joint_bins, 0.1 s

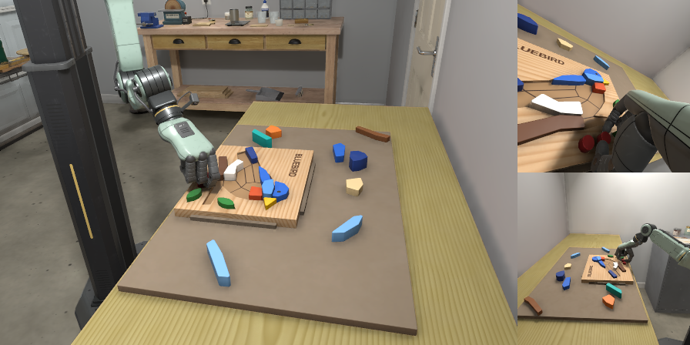R joints 69 -2 113 10 -73 -16, 298 -427 37, 2 -4 -100, 60 -80 4, 7, tips 22 37 128, 24 72 131, 8 54 76, -13 51 67. Torso joints 730. Base. Camera 390 -1269 509, 5 88 -47, 100 -7 -4

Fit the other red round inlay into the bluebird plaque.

128 128 128 128 128 128 0 128 126 129 128 130 129 128 128 128 128 128 128 128 128 128 128
